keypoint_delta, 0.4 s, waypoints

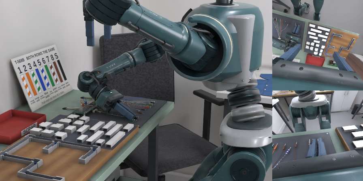R -16 555 1501, 78 48 -40, -37 -16 -92, 7. L -108 250 1339, 0 100 0, -35 0 -94, 110. Base. Camera 1376, 0 29 96, 100 -1 0

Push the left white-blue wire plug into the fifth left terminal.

R500501500497501492502503505 L499500500 B500500500
